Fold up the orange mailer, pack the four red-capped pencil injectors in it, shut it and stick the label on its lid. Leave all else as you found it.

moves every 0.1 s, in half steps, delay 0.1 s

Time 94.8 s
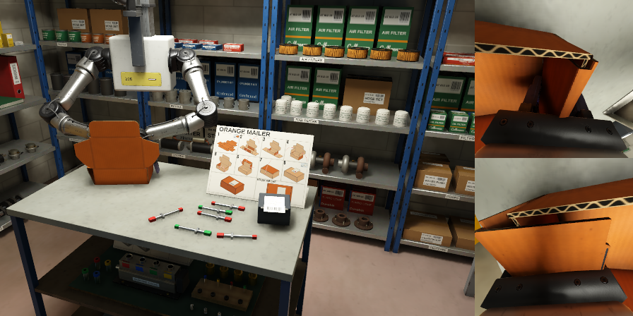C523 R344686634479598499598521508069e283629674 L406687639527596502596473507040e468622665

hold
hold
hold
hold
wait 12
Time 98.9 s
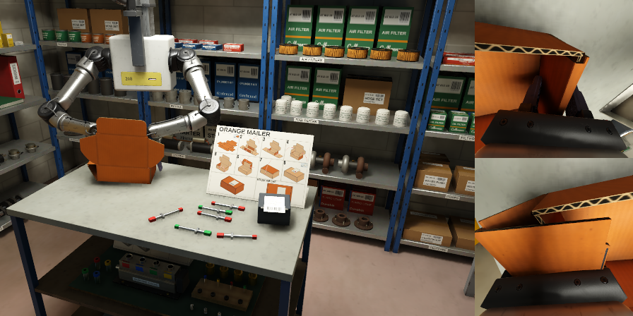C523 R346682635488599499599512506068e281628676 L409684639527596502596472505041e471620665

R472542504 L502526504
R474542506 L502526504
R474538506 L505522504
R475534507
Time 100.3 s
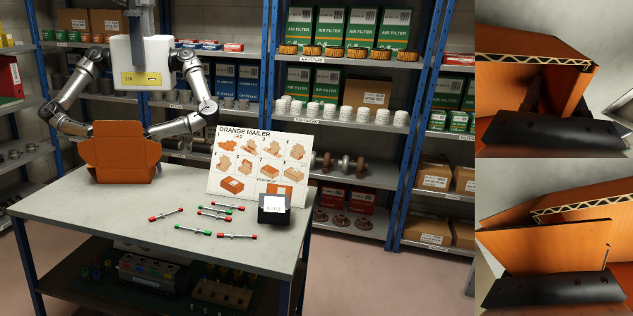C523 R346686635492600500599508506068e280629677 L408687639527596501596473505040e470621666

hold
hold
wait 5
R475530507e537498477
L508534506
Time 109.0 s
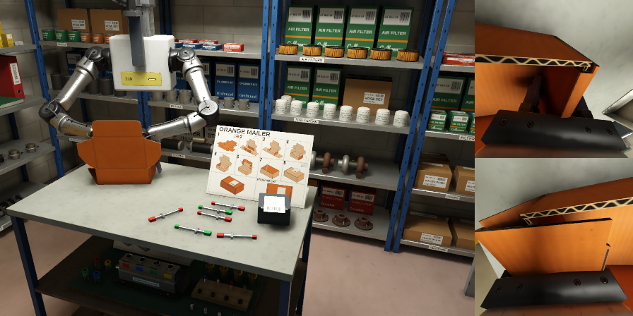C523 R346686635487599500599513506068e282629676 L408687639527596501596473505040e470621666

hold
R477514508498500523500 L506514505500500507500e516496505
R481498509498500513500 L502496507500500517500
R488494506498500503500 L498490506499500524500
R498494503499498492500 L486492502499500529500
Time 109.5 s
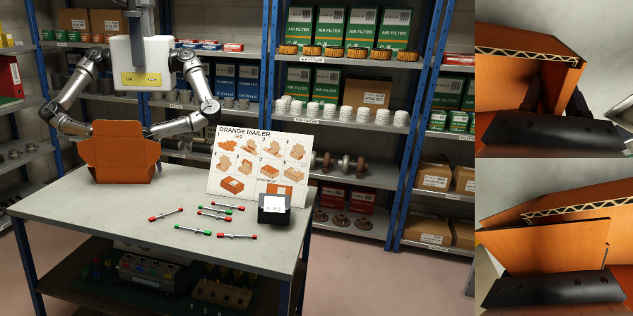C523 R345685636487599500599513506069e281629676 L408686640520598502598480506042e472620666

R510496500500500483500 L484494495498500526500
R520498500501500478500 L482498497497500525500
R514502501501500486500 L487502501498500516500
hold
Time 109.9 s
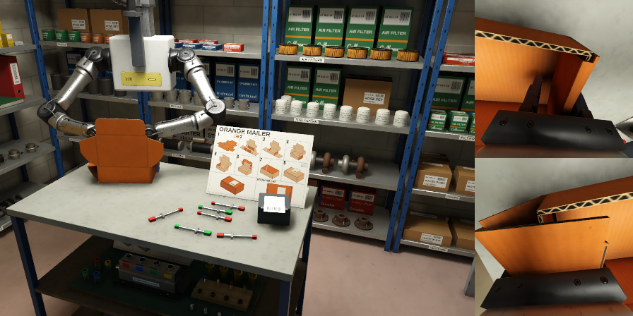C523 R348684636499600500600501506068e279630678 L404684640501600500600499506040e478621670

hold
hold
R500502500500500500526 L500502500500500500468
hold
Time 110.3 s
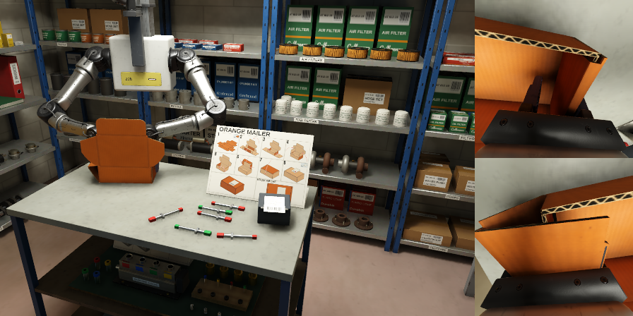C523 R348684636500600500600500506068e278630678 L404684639500600500600500506040e478621670

L500502500
hold
hold
hold
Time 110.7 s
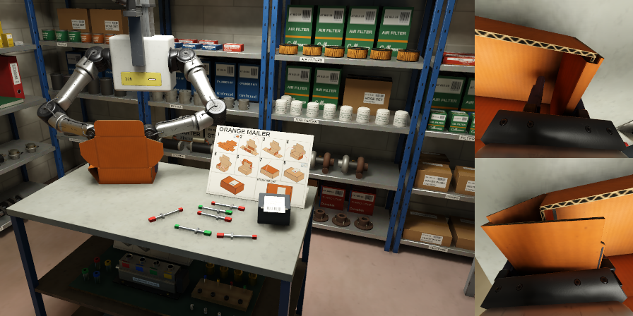C523 R348684636500600500600500506084e278630678 L404684639500600500600500506028e478621670

hold
hold
hold
L502500501500502500500
L505500504
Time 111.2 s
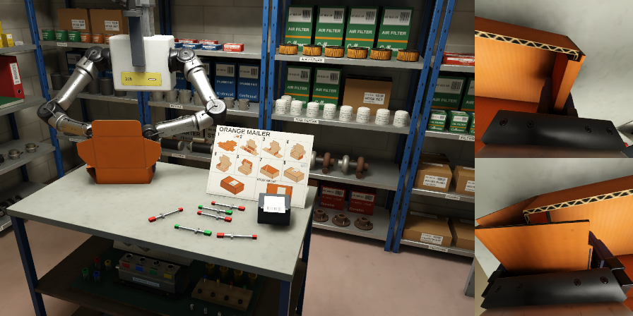C523 R348684636500600500600500506094e278630678 L404684639500600500600500506010e478621670

R504502505500502500500 L508500503
R506498509500502497500 L509500504
R505486506499502487500 L509500501
R500474503501502478500 L506500502
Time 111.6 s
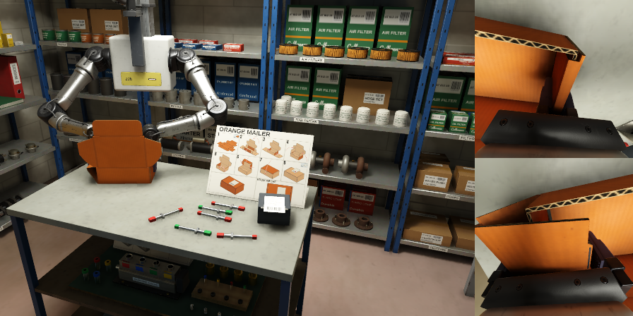C523 R348684637500600500600500505094e278630678 L406684640500600500600500505010e479621671

R498468499501500471500 L503500500
R500468500502500467500 L502500501
R500470500502500467500
R500474500502500470500
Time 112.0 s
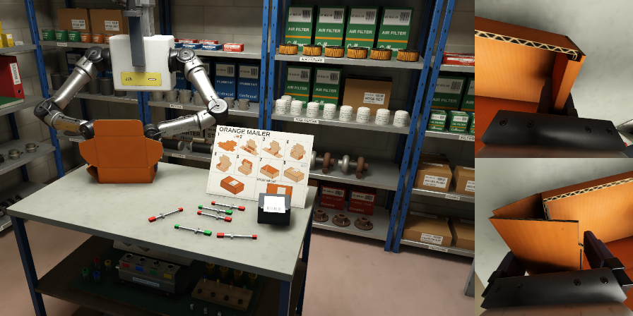C523 R349678637520598501598480505094e272629682 L406684640500600500600500505010e480620671

R501484498500500480500
hold
hold
hold
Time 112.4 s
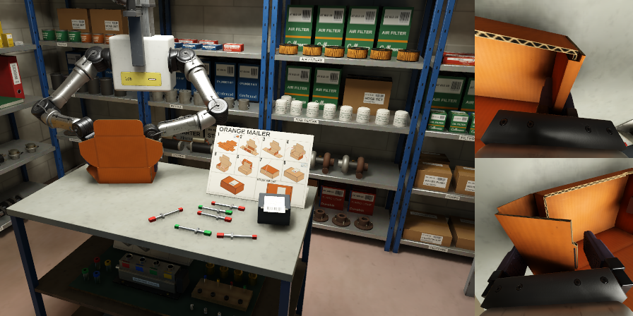C523 R349674637534594501594466505094e268629686 L406684640500600500600500505010e480620671

hold
hold
hold
L500498500
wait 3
R503494502501500491500
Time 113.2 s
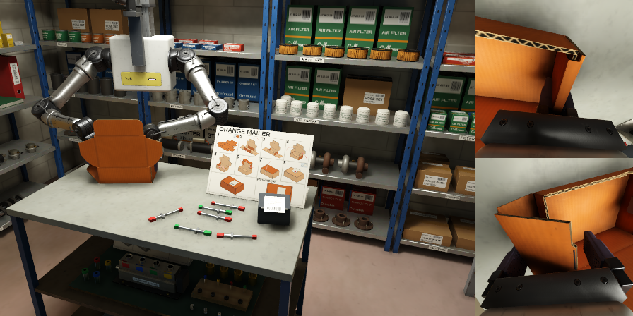C523 R349674637534594501594466504094e268629686 L407684640501600500600499505010e480620671

R506486505501500481500
R509482504502500477500
R513482502501500476500e487498511
R517482500501500476500e490500510
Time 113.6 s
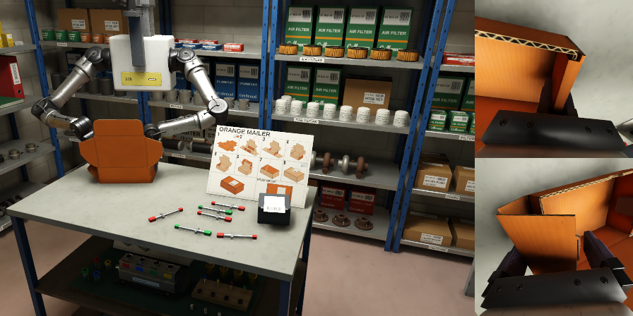C523 R350672638544590502590456504094e266629688 L406684640500600500600500505010e480620671

R517484500502500477500
R519486501503500480500
R520490500502500484500
R519494501500500490500
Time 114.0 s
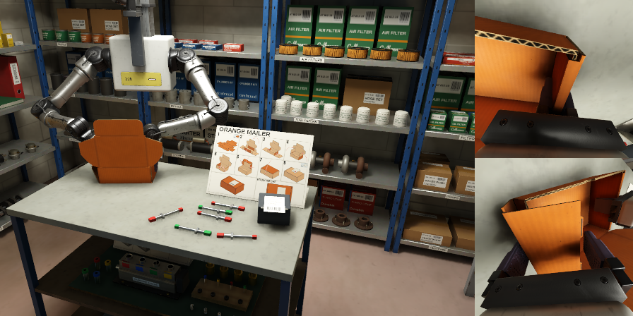C523 R354668638558581503581442504094e265630690 L407684640500600500600500505010e480620671

R516496502500500493500
R510498500
hold
hold
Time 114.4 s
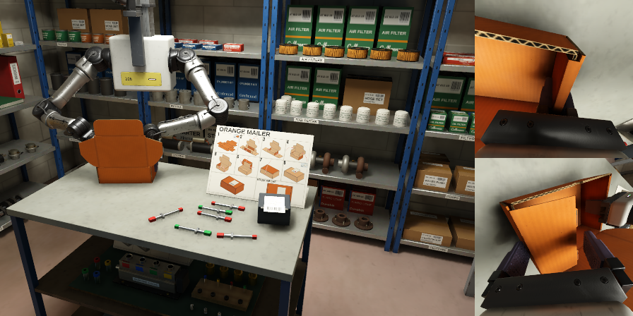C523 R357667638563578503578437503094e266631690 L407684640500600500600500505010e480620671

hold
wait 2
R502498501
hold
hold
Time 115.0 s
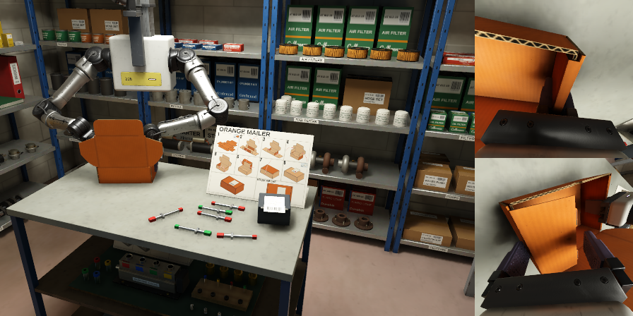C523 R357667638563578503578437503094e266631690 L407684640500600500600500505010e480620671

hold
R498502499498500499460
R496506499498500499460
R492508501500500500460
R489510502
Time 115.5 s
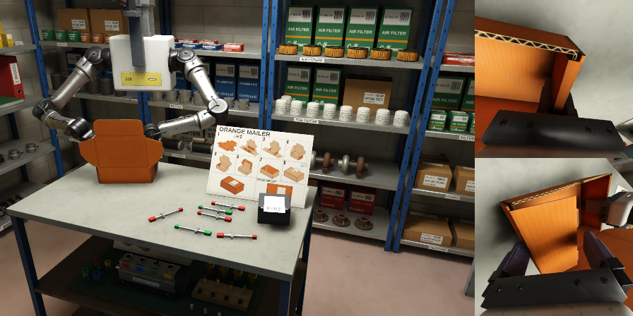C523 R356668638563578503578437504089e266631691 L407684640500600500600500505010e480620671

R488510499502500501460
R488512499499500504464
R488512499499500509500
R490512500501500513500
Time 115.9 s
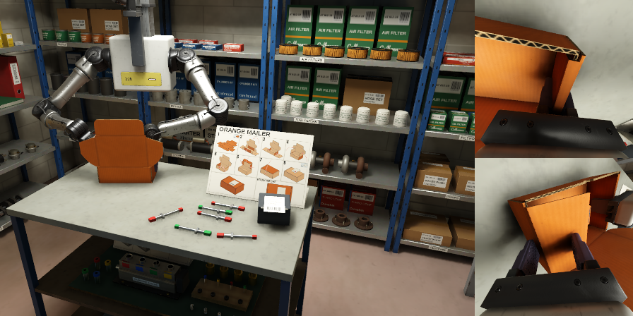C523 R353670638560580503580440504049e265631691 L407684640500600500600500505010e480620671

R493512500500500520500 L498500499
R498510499498500526500
R502512501499500529500 L498500499500500500500
R502516501499500532500 L500500500
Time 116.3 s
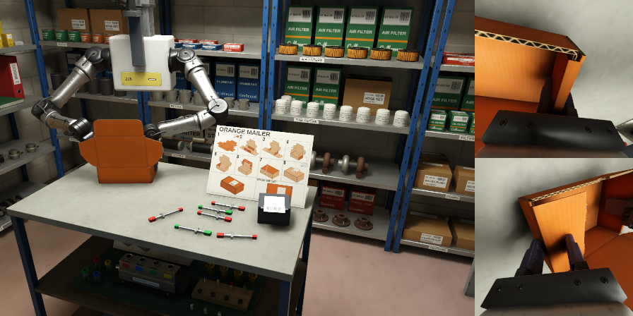C523 R352672638548588502588452504040e266630689 L407684640500600500600500505010e480620671

R504518501498500536500
R503520500497500538500
R503522500498500536500
R500528500498500533500
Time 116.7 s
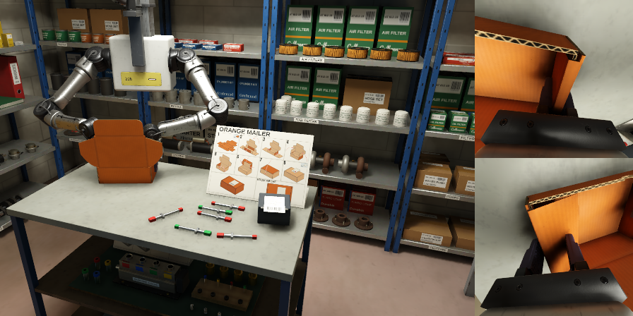C523 R352676638524597501597476505040e272629683 L407684640500600500600500505010e480620671

R500530500499500532500
R502528501499500529500
R502522501499500519500
R502516501499500509500
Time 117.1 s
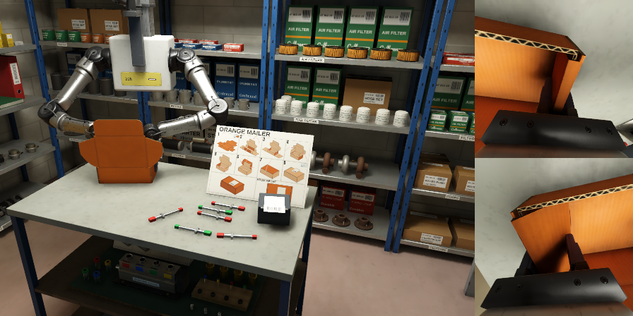C523 R353682638501600500600499505040e281630677 L407684640500600500600500505010e480620671

R500510500500500503500
hold
hold
hold
R487504501501500506500
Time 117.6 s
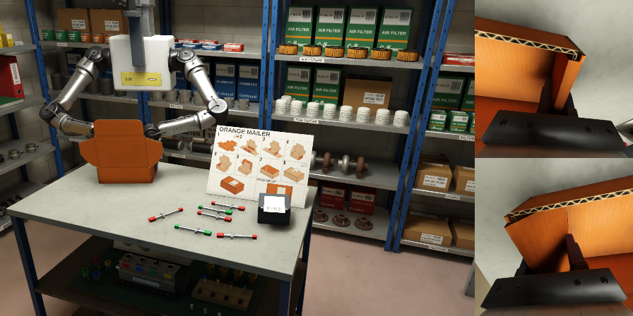C523 R353683638500600500600500505040e281630677 L407684640500600500600500505010e480620671

R476508499501500513500
R470508498497500520500
R471504496497500528500
R472500497498502533500
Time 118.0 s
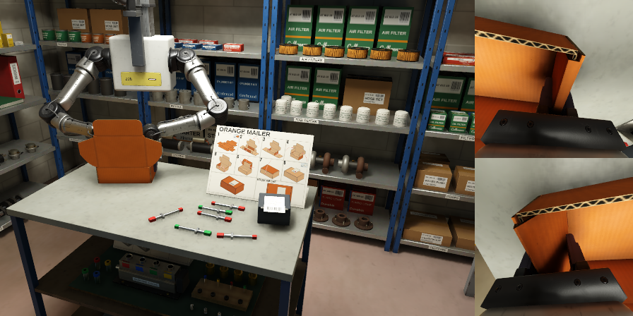C523 R349684638490600499599510505041e281630676 L406684640500600500600500505010e480620671

R475496497499502532500
R480502497499500522500
R484508498
R488516499e498498499
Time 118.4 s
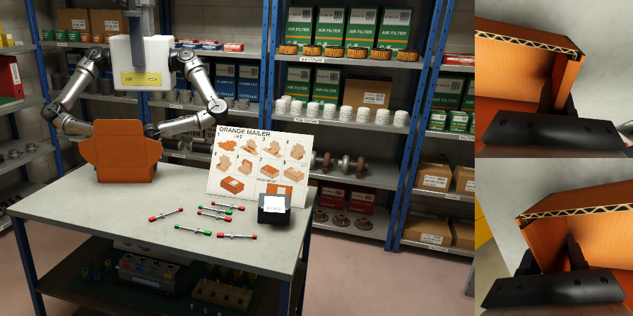C523 R346684638474596499596526505041e285629674 L406684640500600500600500505010e480620671

R490522500
R491522499
R491524499
hold
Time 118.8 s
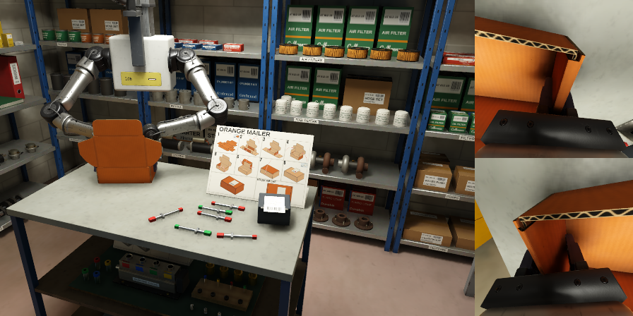C523 R345686638473596499596527505040e285629673 L406684640500600500600500505010e480620671

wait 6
R493526500
R493530500
hold
hold
hold
